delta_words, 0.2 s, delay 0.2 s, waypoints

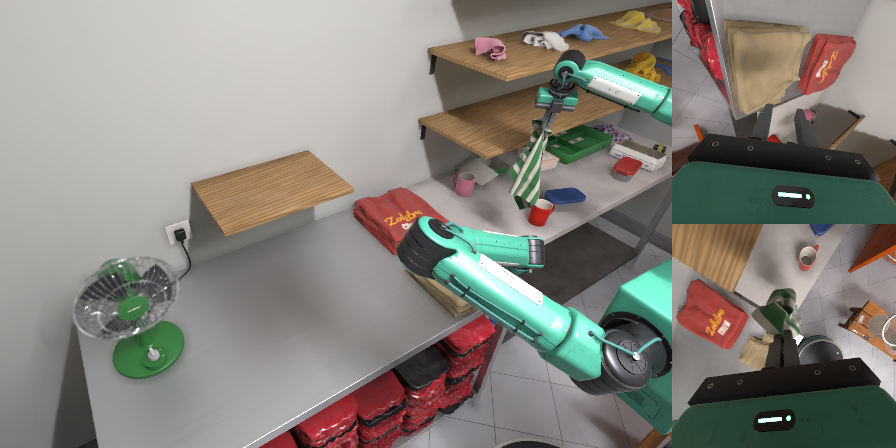R 690 582 1289, 7 97 23, 96 -1 -29, 3. L 468 852 939, -11 72 69, -39 -67 63, 33. Base. Camera 1974, 0 61 79, 100 -1 0

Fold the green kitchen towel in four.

R left 6 up 1 near 10 tipaway 0 close 2 L left 8 up 2 tipaway 1 cw 3 tipleft 1 B500500500
